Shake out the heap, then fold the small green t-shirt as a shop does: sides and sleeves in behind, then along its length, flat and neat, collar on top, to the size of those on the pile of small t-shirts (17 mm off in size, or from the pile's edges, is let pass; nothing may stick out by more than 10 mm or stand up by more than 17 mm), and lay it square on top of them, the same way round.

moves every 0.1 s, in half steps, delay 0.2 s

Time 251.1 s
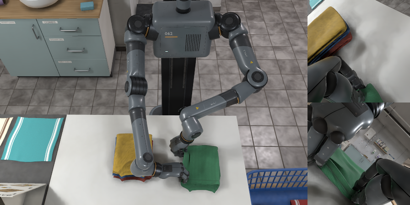C553 R524814385550586493586450502000t516539624i524554625m506553626r487548621e472755466 L525815420536593500593464499000t514462623i524449625m506447625r487452621e603745465

R500480500 L502480501
R502480501 L502480501
R502480501 L502480501
R502480501 L500482500m500513493
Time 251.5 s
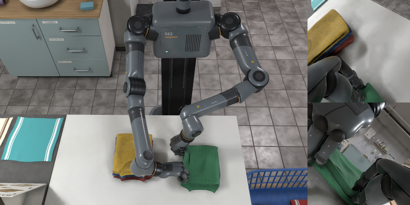C553 R524811385550586493587450502000t516539624i524553625m506553626r487547621e470758468 L525811419536593500593464499000t514462623i524449625m506447625r487452621e604744465

R499484502 L500484500
R499488502 L500488500
L500492500
hold
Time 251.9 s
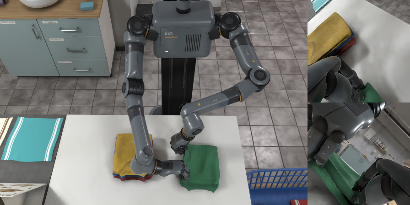C553 R524807385550586493587450502000t516540624i524553625m506553626r487547621e467761470 L525807419536593500593464499000t514462623i524449625m506447625r487452621e604742465

hold
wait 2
R500500500t506534482i498480490m500488493r500503501
R500502500501500498500t503510495i500500498m500506498r499515502 L499498502
R500504500t501479500i502521500m500521499r497531501
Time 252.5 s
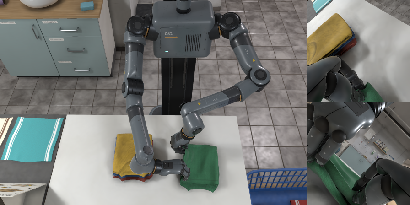C553 R524807385550586493586450502000t516540624i524553625m506553626r487547621e467761470 L525806419536593500593464499000t514462623i524449625m506447625r487452621e604742465

R498504499499498497500t501467500i503530500m500533500r497532499 L500496500
R496504500t501463500i503530499m500527499 L500494500
R495504502499500497500t500480499i502516499m500514499r499512498 L500494500
R490504506t500495499 L499494502
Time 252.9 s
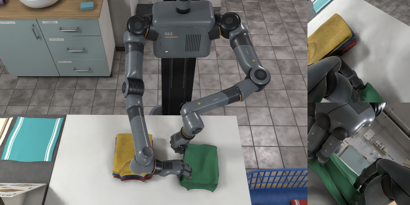C553 R524807385551586493586449503028t517526624i526570626m506571626r485574623e468760469 L525806419536593500593464499000t514462623i524449625m506447625r487452621e604742465

R487502507i500499500 L499494502
R486502509i500499500 L497494501
R488504510 L497494501
R492504511 L500494500
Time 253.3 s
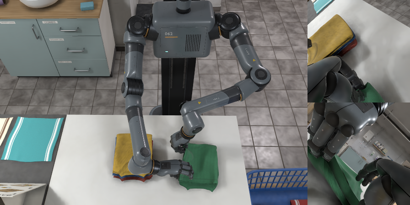C553 R522808386552585493585448503062t517507623i527586625m506585625r484585621e467761470 L525805419536593500593464499000t514462623i524449625m506447625r487452621e604741465

R497502510 L500494500
R499502511 L499494502
R501502512 L499492502
R501504514 L500492500
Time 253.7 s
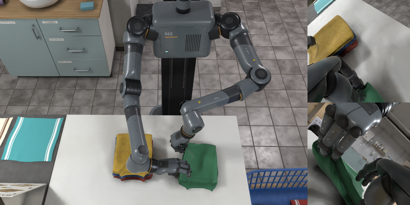C553 R520809388552585493585448503061t517508623i527585625m506585625r484586621e464765472 L525804419536593500593464499000t514462623i524449625m506447625r487452621e604741465

R501504514 L500494500
R501504514 L500494500
R501504514 L500494500
R503504515 L500494500
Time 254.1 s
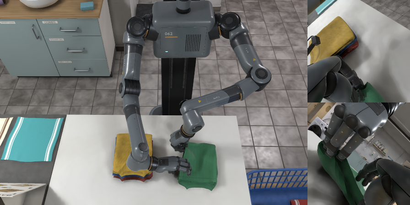C553 R521809390552585493585448503061t517508623i527585625m506585625r484586621e462768476 L525802419536593500593464499000t514462623i524449625m506447625r487452621e605740465

R503502515 L499494502
R502502513 L499494502
R502502510 L500496500
R502502508 L500496500
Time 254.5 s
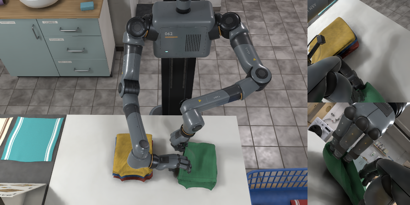C553 R521810393552585493585448503061t517508623i527585625m506585625r484586621e461772479 L525801419536593500593464499000t514462623i524449625m506447625r487452621e605740464

R502502508
L500498500
hold
hold
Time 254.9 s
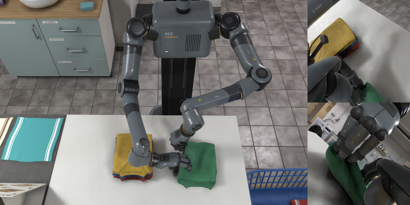C553 R521811395552585493585448503061t517508623i527585625m506585625r484586621e460774481 L525800419536593500593464499000t514462623i524449625m506447625r487452621e605739464

hold
Rt500500501
hold
Rt500499501i500501500
R502498501t500492500i501506500m500506500r499506500 L500498500
Rt500491500 L500496500
R503496499t500491499 L503492499
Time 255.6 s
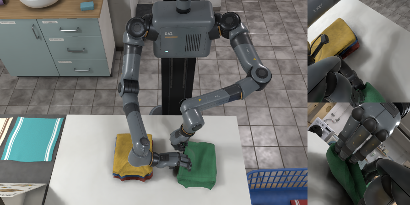C553 R521811396552585493585448503060t517509624i527585625m506585625r484586621e460774481 L525800419536593500593464499000t514462623i524449625m506447625r487452621e605739464

R504498500t500492499 L503490499
R507500499t500493499 L501488498
R507500499 L501488498
R509502500t500497499 L503488499
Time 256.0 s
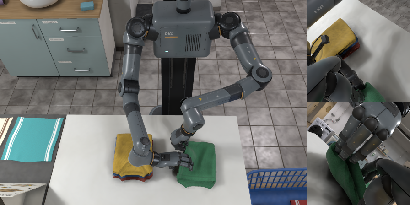C553 R522810396552585493585448503073t517501624i528591625m506591625r483591621e461774481 L525799419536593500593464499000t514462623i524449625m506447625r487452621e605739464

R511502501t500499499 L503488499
R511504501 L503488499
R512502499501500498500t500502500 L503490499
R509502500 L502490501
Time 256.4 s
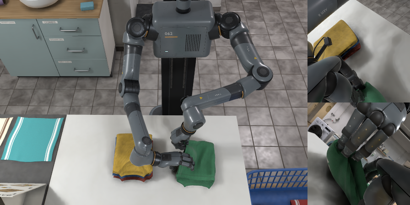C553 R524809396552585493585448503077t517498623i528591625m506591625r483591621e461774481 L525796419536593500593464499000t514462623i524449625m506447625r487452621e605738464

R509502500t500503501 L502492501
hold
Rt500502501 L500498500
Rt500502500
